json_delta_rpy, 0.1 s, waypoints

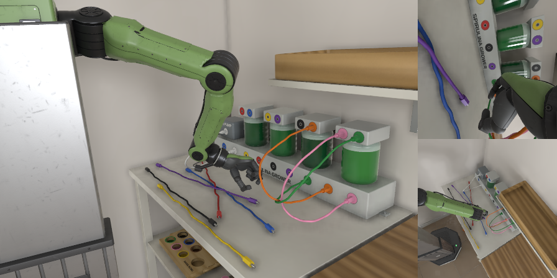R -12 -588 62, -64 -29 -71, 32 -94 9, 15, tips 17 26 107, 17 68 108, 7 44 74, -10 40 66. Base. Camera -837 -132 508, 90 -33 -28, -36 -93 -6

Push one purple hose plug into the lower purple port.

{"arm": {"position": {"x": 1.9, "y": -0.5, "z": -6.8}, "rotation": {"roll": 0.4, "pitch": -0.4, "yaw": -0.5}, "thumb": {"thumb_x": -0.1, "thumb_y": 0.2, "thumb_z": 0.0}, "index": {"index_x": 0.2, "index_y": 0.6, "index_z": 0.1}, "middle": {"middle_x": 0.0, "middle_y": 0.0, "middle_z": 0.1}, "ring": {"ring_x": 0.0, "ring_y": 0.0, "ring_z": 0.1}}}
